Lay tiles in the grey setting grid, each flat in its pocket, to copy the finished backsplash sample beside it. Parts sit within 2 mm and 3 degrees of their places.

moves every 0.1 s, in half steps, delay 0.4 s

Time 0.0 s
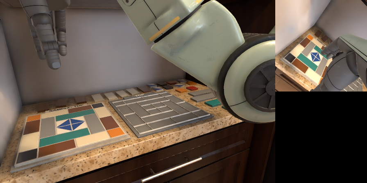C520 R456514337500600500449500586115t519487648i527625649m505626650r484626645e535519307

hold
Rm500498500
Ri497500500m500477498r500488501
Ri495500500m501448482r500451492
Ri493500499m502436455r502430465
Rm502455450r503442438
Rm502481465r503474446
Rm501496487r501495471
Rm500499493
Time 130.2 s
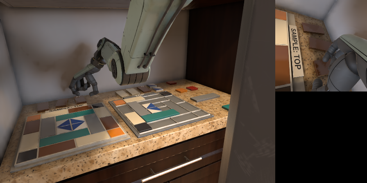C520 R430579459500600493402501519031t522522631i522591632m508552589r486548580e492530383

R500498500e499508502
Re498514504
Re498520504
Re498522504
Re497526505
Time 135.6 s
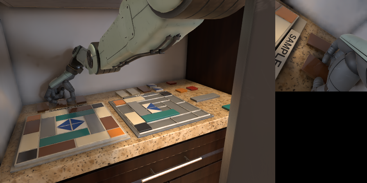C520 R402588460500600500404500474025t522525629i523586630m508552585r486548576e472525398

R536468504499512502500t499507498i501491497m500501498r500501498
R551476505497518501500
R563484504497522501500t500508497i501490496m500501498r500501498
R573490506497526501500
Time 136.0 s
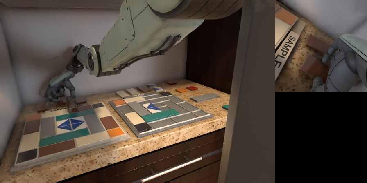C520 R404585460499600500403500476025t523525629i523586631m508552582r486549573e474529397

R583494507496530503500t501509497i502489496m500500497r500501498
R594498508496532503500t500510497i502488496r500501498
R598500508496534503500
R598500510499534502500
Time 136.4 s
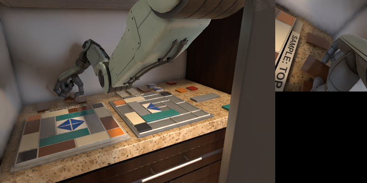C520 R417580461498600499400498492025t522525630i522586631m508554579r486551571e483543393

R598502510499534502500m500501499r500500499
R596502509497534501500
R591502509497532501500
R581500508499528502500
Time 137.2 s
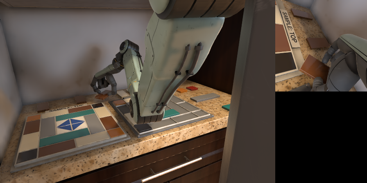C520 R458580465492600500410493542026t522525630i522585631m508554576r486552568e506564381

R509500500
hold
hold
hold
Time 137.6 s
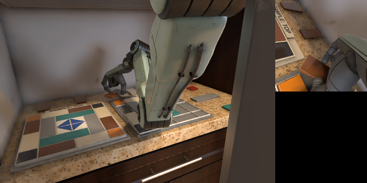C520 R467580466491600501415492552026t522525630i522585631m508554576r486552568e510566379

hold
R500500500
Re500488496
Re500478491
Re501474489
Re501476489
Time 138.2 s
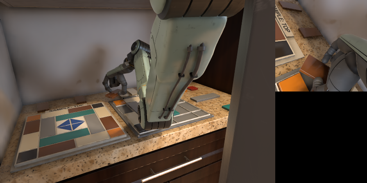C520 R467580466491600501415492552026t522525630i522585631m508554576r486552568e510566379

Re501476489
R500500500e501476489
R500498500e500478491
Re500484496
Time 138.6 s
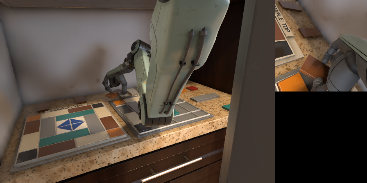C520 R467580466491600500415492552026t522525630i522585631m508554576r486552568e511561377

hold
hold
hold
hold
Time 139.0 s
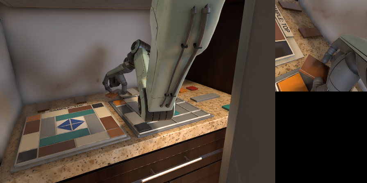C520 R467580466491600500415492552026t522525630i522585631m508554576r486552568e511556375

R511498501500504500500
R524498501500508500500
R539500501500514500500
R554500504501518503500
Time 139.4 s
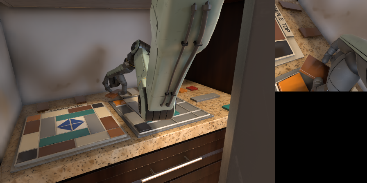C520 R467580466491600500415492552026t522525630i522585631m508554576r486552568e511556375

R570498507501524503500
R583498507501530503500
R592498507501532503500
R595500506501534503500
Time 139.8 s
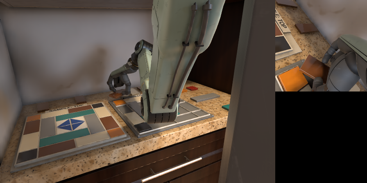C520 R476580467490600502421491560026t522525630i522585631m508554576r486552568e514558372

R590500508501532503500
R584502505500530500500
R571500506500526500500
R556502505502520501500
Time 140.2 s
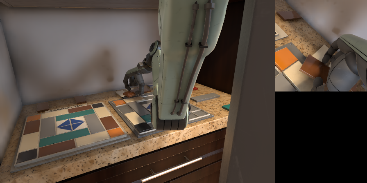C520 R496580468488599505438489578026t522525630i522585631m508554576r486552568e521562367

R540504504503514499500
R524504501501508498500
R511502501500504500500
hold
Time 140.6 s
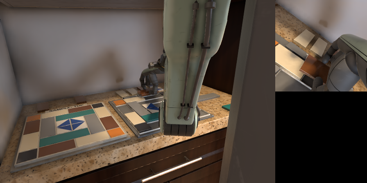C520 R512580470488599508455487588026t522525630i522585631m508554576r486552568e525563364

hold
hold
R500506500
R500512500502498501500
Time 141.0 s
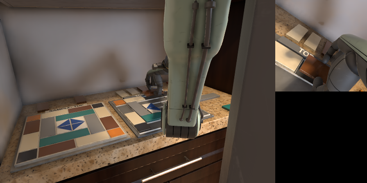C520 R515581470488599509458487590026t522525630i522585631m508554576r486552568e526564363

R500516500
R502514501
R500512500
R500508500
R498504499
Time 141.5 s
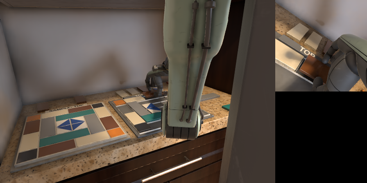C520 R515583470488599509458486590026t522525630i522585631m508554576r486552568e526564362

hold
R498502495
R496502494498500499500t499508498i501491497
R496504498487500494500t500503499i501497499
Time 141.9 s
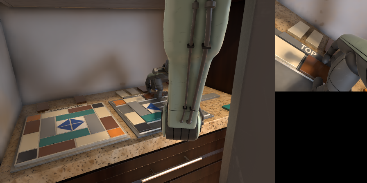C520 R515585470488599509458486590026t522525630i522585631m508554576r486552568e526564361

R496506503478500489500t500499500i501500500
R499502502486500493500i500501500
R500498500495500497500t500498500
R500496500t500498500i499502500
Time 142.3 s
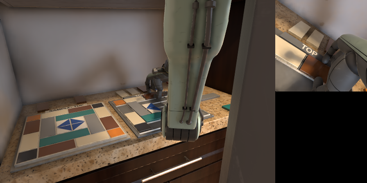C520 R515586470490599505458491590026t522526630i522586631m508554576r486552568e526564363

Rt499497501i499504499m500499504r500499503
Ri499504501m500499507r500498507
Rm500500507r500497508
R500498500m500500507r500499506
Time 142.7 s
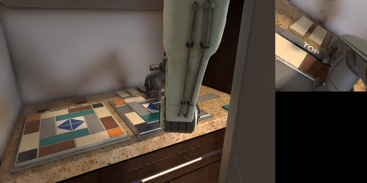C520 R515586470493600498457498590028t522524630i522587631m508554576r486552568e525562366

R501488498m500499506r500499505
R505478503
R524476514499500502500m500499502
R545478526498498504500m500500501
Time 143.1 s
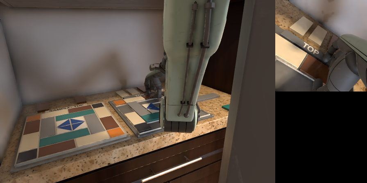C520 R515586470493600498457499590032t521522630i521591632m508554585r486549576e525562366

R566484539497498505500
R580492546495500506500
R586496551495500506500
R588498552496498507500
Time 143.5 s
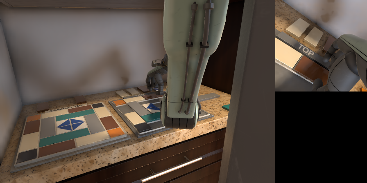C520 R520581473492600498457498590031t521522631i521591632m508552589r486548579e528558371

R584498547497498505500
R576500544498500504500
R566502539498500504500
R558506533
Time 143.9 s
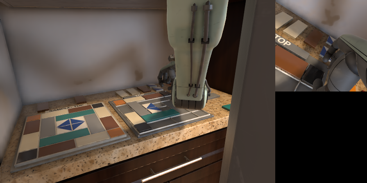C520 R538580484487599493456500590031t521521631i521591632m508552589r486548579e539547383

R543508526502500501500
R528510516502500501500
R512506508500500500500
hold
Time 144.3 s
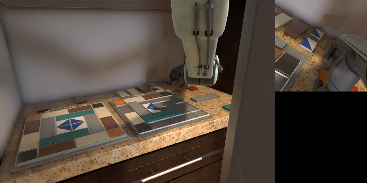C520 R553581492483598491455501589031t521521631i521591632m508552589r486548579e549532393

R500500500
hold
hold
R499510502500502500500
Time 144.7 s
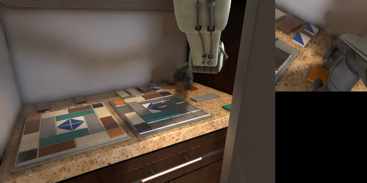C520 R557582494482598491455500589031t521521631i521591632m508552589r486548579e552526396

R497522501500506500500
R498526499502506501500
R498522499t500501499i500499499
R500514500500500500500t501504498i501496498
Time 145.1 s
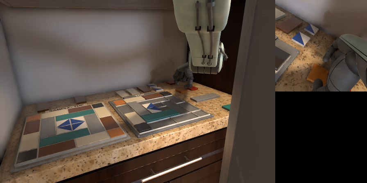C520 R557583494483598491455500589031t521521631i521591632m508552589r486548579e552527396

R500508500t501505498i501495498
Rt501504499
Ri501495500
Rt500501500i500499500
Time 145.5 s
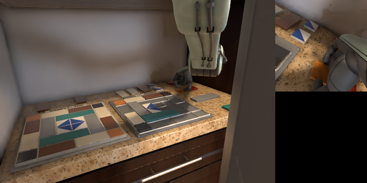C520 R557588494482598492458500591029t521523630i522590631m508552589r486548579e552528395

Rt500505499i500496499m500500498r500500499
Rt501509497i501492497m500500496r500500496
Rt501511497i502490497
Ri502490496m500500496r500500496
R501492498t501512497i502489496m500500496r500500497
R500480496m500500496r500500497
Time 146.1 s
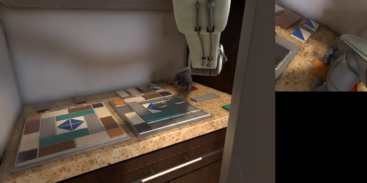C520 R557588494482598492457500591025t522525629i522586630m508553588r486548579e552528395

R500472482m500500496r500501497
R501470465502500501500
R502472450i501489496m500500496r500501497
R502482436504500502500
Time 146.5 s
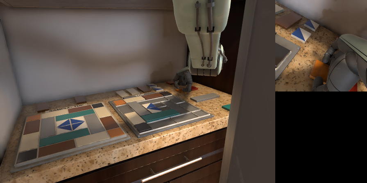C520 R557587494482598492458500591025t522526629i523586631m508553583r486548574e551529394

R502490428m500501497r500501497
R503494417501500503500
R504498406503500504500
R503502397503498504500r500502499
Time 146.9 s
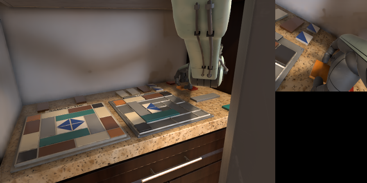C520 R558581486482598494458498591025t523526629i523586630m508553578r486549570e550541385

R503500393503498504500
R504500391503500504500
R504502391503500504500
R503502394503498504500
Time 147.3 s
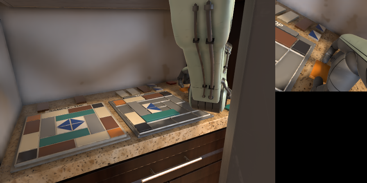C520 R558580466481598497459494591025t523526629i522586630m508554576r486550568e548556368

R503502397501498503500
R504504406501498503500
R503506421501498503500
R502506441
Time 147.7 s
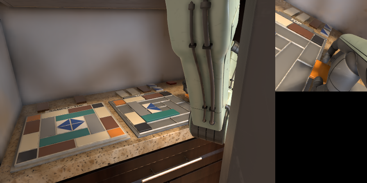C520 R559580442479598502459490591025t523526629i522586630m508554576r486552567e543566350

R501506461499500502500
R502504479
hold
hold
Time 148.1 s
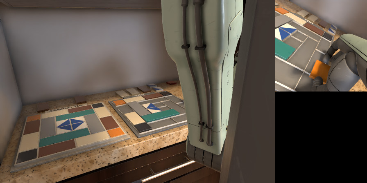C520 R560581423478598504459487590025t523526629i522586630m508554576r486552567e539571338

hold
R500506500501498498500
R498514499
R498516499501500498500t500512496
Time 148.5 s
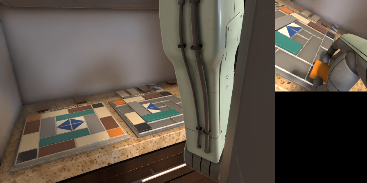C520 R560581419478597504459487590025t523526629i522586630m508554576r486552567e538571337

R500514500
R500512500
R500510500
hold
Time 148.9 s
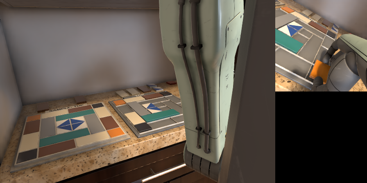C520 R560583419478598504458487590025t523526629i522586630m508554576r486552567e537572336

R498502499
R497502496
R496504494498500499500t500508497i502491497
R496504498487500494500t500503499i500497499
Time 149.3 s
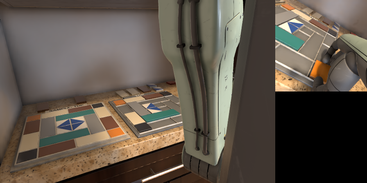C520 R560585419479598505458487590025t522526629i522587631m508554576r486552567e537572335

R496504503478500489500t500499500i499500500
R498502504486500493500i500501500
Rt500498500
Rt500498500i500502500m500500501r500499501
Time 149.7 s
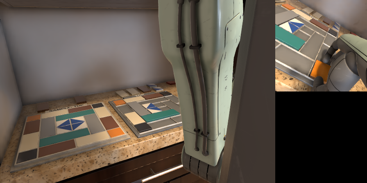C520 R559586418480598503458489590025t522526629i522587631m508554576r486552567e537572336

R500498500500500500500t499496502i499503501m500499506r500498505
Rm500498509r500497508
Rm500499509r500497508
R500498500m500500507r500499506
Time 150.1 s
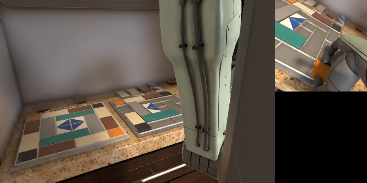C520 R559586419484599494458499591027t522525629i522588631m508554576r486552567e537571338

R500486500r500500504
R506476501m500500503r500500503
R527476509501500498500
R550480520501502494500
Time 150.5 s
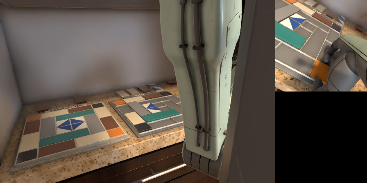C520 R559586419484599494458499591031t521521631i521591632m508552586r486548576e537571338

R575484530502502492500
R591492533504502493500
R597496534504502491500
R599498535503502488500
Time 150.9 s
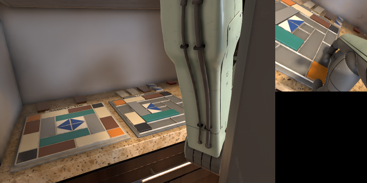C520 R564582420485599495458499591031t521521631i521591632m508552589r486548579e542569343

R596500536503502488500
R592502534505502489500
R579504530504502491500
R562508524504502493500
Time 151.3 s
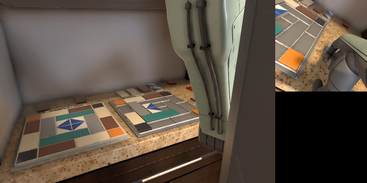C520 R584580428491600497459499591031t521521631i521591632m508552590r486548579e554562351

R543510517504502493500
R524510510
R510506503
hold
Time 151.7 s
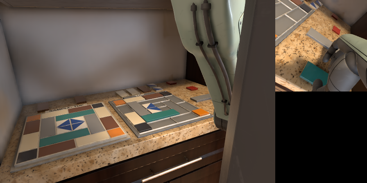C520 R603581435497600499460500592031t521521631i521591632m508552590r486548579e564555356

R500500500
hold
R499502502
R499514502
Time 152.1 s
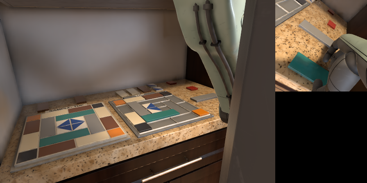C520 R608583437499600500461500592031t521521631i521591632m508552590r486548579e565554357

R500524500
R500524500
R500518500501500498500t501502498i501498498
R500512500t501505498i501495498
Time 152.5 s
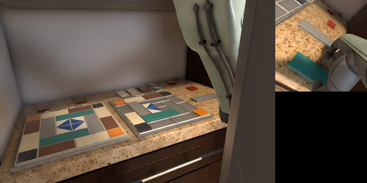C520 R608584437499600500461500592031t521521631i521591632m508552590r486548579e565554357

R500506500i501495499
Ri500495500
Rt500498501i499500500
Rt500501500i501497499m500500499r500500499
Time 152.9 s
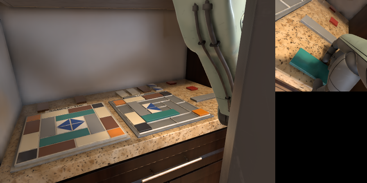C520 R609588437500600500461500592028t522523629i522589630m508552590r486548579e564555356

Rm500500497r500501497
Rt500503499i500495499
Rt500503499i500495499m500500497r500501497
R500498500m500500497
R498488499
R495478502t500504499r500500499
